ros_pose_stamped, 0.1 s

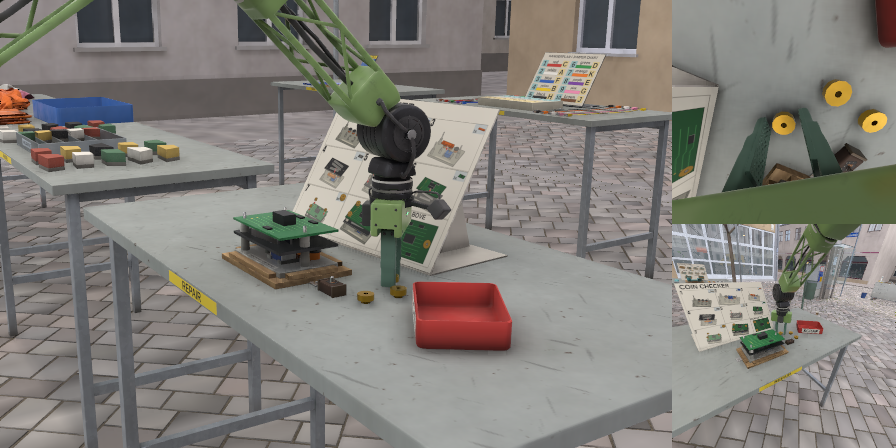R 971 -86 853, 0 0 -100, -70 -71 0, 37. Base. Camera 264 -1069 1245, 51 83 -24, 85 -52 0
pose: {position: {x: 0.9705, y: -0.0862, z: 0.8533}, orientation: {x: 0.925, y: -0.380, z: 0.001, w: 0.001}}
gripper: {position: 0.0371}
base: {forward: 0.0000, left: 0.0000, turn_left: 0.000}

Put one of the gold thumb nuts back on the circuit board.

gripper: {position: 0.0131}
